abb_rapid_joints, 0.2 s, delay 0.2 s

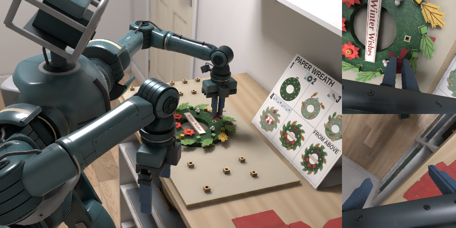R joints 127 56 -98 114 -61 103 -120, 363 -235 1150, 0 0 -100, 0 100 0, 110. L joints 107 95 -111 106 88 -87 -41, 344 499 935, 0 0 -100, 79 61 0, 12. Torso joints 395. Base. Camera 606 -987 1778, -24 83 -50, 95 30 3
T_ROB_R: MoveAbsJ [127.5,56.5,-97.9,114.2,-61.3,102.7,-120.4], vmax, fine, tool0;
T_ROB_R: g_MoveTo 110.0;
T_ROB_L: MoveAbsJ [107.2,94.6,-111.0,105.8,87.8,-86.5,-41.1], vmax, fine, tool0;
T_ROB_L: g_MoveTo 11.6;
Set_torso [395.3];
Set_base [0.0,0.0,0.0];

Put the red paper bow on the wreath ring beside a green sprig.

T_ROB_R: MoveAbsJ [127.4,56.6,-98.0,114.3,-61.4,102.6,-120.4], vmax, fine, tool0;
T_ROB_L: MoveAbsJ [111.0,97.8,-117.6,101.4,85.7,-83.9,-48.1], vmax, fine, tool0;
T_ROB_L: g_MoveTo 11.3;
Set_torso [396.1];
Set_base [0.0,0.1,0.0];
